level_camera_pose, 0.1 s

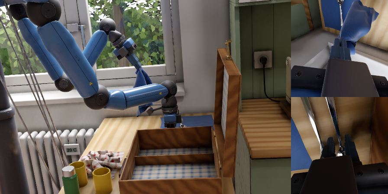R 53 644 1486, 0 100 -8, -10 -8 -99, 24. L -68 346 1684, 53 85 2, -82 50 27, 2. Base. Camera 659, -3 28 96, 100 10 0
R513661621500600492490492401024 L483587671553585502418550527002 B500500500

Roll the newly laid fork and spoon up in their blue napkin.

L483587671553585502418550527000
